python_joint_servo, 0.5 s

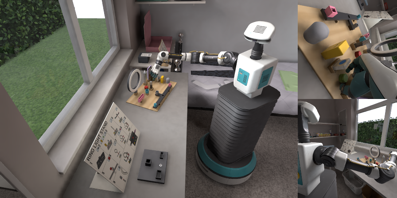R joints 26 68 64 95 -72 -87, 467 -645 29, 30 -23 -93, 62 79 0, 20, tips 15 22 124, 15 71 125, 6 43 74, -10 40 66, -21 39 60. Torso joints 261. Base. Camera 1141 722 1002, -32 -71 -63, -90 44 -4
arm.servo_j([0.456, 1.186, 1.112, 1.651, -1.249, -1.519])
arm.gripper.move(0.020)
arm.move_thumb(0.015, 0.022, 0.124)
arm.move_index(0.015, 0.071, 0.125)
arm.move_middle(0.006, 0.043, 0.074)
arm.move_ring(-0.010, 0.040, 0.066)
arm.move_little(-0.021, 0.039, 0.060)
torso.move(0.261)
base.move(0.000, 0.000, 0.000)

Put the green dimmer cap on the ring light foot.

arm.servo_j([0.457, 1.179, 1.107, 1.646, -1.248, -1.524])
arm.gripper.move(0.013)
arm.move_thumb(0.015, 0.027, 0.124)
arm.move_index(0.015, 0.067, 0.125)
